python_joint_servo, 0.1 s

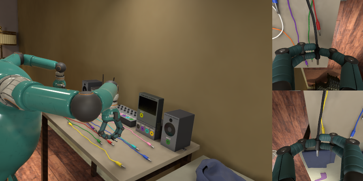R joints 51 89 -40 123 89 -95 48, 350 -377 124, 0 -14 -99, 100 -1 0, 5, tips 0 -11 128, 12 11 130, -12 12 130. L joints 75 87 -67 117 91 -89 45, 384 362 122, -2 14 -99, -100 4 2, 6, tips 0 11 129, 12 -11 130, -12 -11 130. Torso joints 486. Base. Camera -163 -1082 554, 66 72 -22, 75 -65 9
right.servo_j([0.886, 1.561, -0.694, 2.151, 1.547, -1.656, 0.841])
right.gripper.move(0.005)
right.move_thumb(0.000, -0.011, 0.128)
right.move_index(0.012, 0.011, 0.130)
right.move_middle(-0.012, 0.012, 0.130)
left.servo_j([1.305, 1.517, -1.168, 2.039, 1.591, -1.560, 0.789])
left.gripper.move(0.006)
left.move_thumb(0.000, 0.011, 0.129)
left.move_index(0.012, -0.011, 0.130)
left.move_middle(-0.012, -0.011, 0.130)
torso.move(0.486)
base.move(0.000, 0.000, 0.000)

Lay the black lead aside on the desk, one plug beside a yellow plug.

right.servo_j([0.899, 1.506, -0.709, 2.213, 1.526, -1.679, 0.934])
right.gripper.move(0.000)
right.move_thumb(0.000, 0.004, 0.118)
right.move_index(0.012, -0.002, 0.122)
right.move_middle(-0.012, -0.003, 0.122)
left.servo_j([1.244, 1.667, -1.156, 2.063, 1.620, -1.509, 0.671])
left.gripper.move(0.000)
left.move_thumb(0.000, -0.005, 0.117)
left.move_index(0.012, 0.002, 0.122)
left.move_middle(-0.012, 0.003, 0.122)
